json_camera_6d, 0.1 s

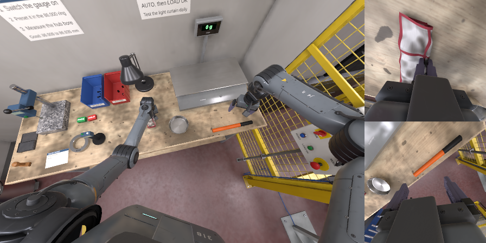R 329 -60 704, 0 36 93, 96 26 -10, 94. L -234 -41 968, -7 39 92, 92 -33 20, 10. Base. Camera 902, 0 -36 -93
{"right": {"position": [0.329, -0.060, 0.704], "rotation": [0.275, -0.896, 0.349, 0.961, 0.257, -0.100], "gripper": 0.094}, "left": {"position": [-0.234, -0.041, 0.968], "rotation": [-0.383, -0.862, 0.333, 0.921, -0.330, 0.205], "gripper": 0.010}, "base": [0.000, 0.000, 0.000]}

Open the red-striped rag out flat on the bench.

{"right": {"position": [0.330, -0.060, 0.704], "rotation": [0.275, -0.896, 0.349, 0.961, 0.256, -0.101], "gripper": 0.094}, "left": {"position": [-0.236, -0.038, 0.970], "rotation": [-0.383, -0.861, 0.336, 0.920, -0.324, 0.219], "gripper": 0.006}, "base": [0.000, 0.000, 0.000]}
